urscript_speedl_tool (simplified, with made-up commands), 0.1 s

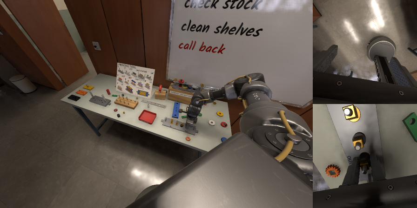R 245 712 446, 0 100 1, 36 -1 93, 23. L -574 277 85, 0 100 0, 88 0 47, 110. Base. Head -28 46. Camera 747, 0 72 70, 100 0 0

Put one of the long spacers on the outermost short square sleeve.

right: speedl(in_tool([-0.003, 0.002, 0.001, 0.04, -0.01, 0.00]), a=5)
right: rq_move(226)
left: speedl(in_tool([0.000, 0.000, 0.000, 0.00, 0.00, 0.00]), a=5)
left: rq_move(0)
set_base([0.000, 0.000, 0.00])
set_head([0.00, 0.00])
